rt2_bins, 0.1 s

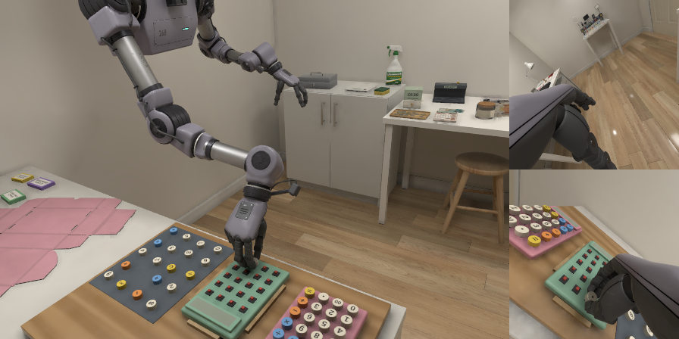R 497 -421 55, 1 0 -100, -13 -99 0, 12, tips 14 32 124, 22 60 125, 5 59 125, -12 43 56, -28 40 51. L 326 365 202, 0 0 -100, -100 0 0, 96, tips 15 12 123, 26 -105 124, 5 -106 125, -16 -106 122, -40 -102 103. Base. Camera 800 -1012 588, -39 82 -42, 91 40 -8

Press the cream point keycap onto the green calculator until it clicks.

0 127 129 125 128 128 128 255 128 128 128 128 128 128 128 128 128 128 128 128 128 128 128 128 128 128 128 128 128 0 128 128 128 128 128 128 128 128 128 128 128 128 128 128 128 128 128 128
